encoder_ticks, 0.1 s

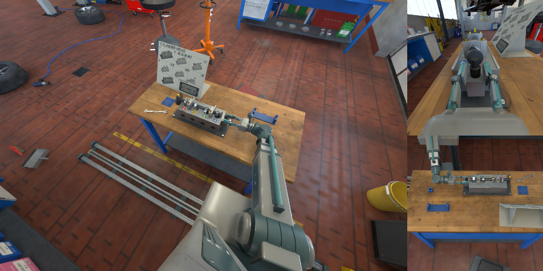R joints -9 69 35 35 93 -83 69, 535 305 106, -2 100 0, 100 2 0, 32. Torso joints 654. Base. Head 27 60. Camera 14 200 777, 45 23 -87, 46 -89 0
1945,2836,35,35,3104,1108,2833,32,654,0,0,2048,2357,2730

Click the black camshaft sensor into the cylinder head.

1950,2835,35,35,3101,1105,2833,32,654,0,0,2048,2356,2730
